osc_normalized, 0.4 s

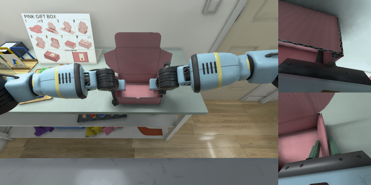R 563 -104 838, 50 0 -86, 0 -100 0, 31. L 572 121 822, 51 -1 -86, 0 100 -1, 9. Base. Head 0 53. Camera 193 0 1287, 60 0 -80, 0 -100 0

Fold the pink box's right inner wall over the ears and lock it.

[0.037, -0.023, -0.040, -0.005, -0.034, 0.004, 0.44, 0.000, 0.000, 0.000, 0.000, 0.000, 0.000, 0.88, 0.000, 0.000, 0.000, 0.000, 0.000]
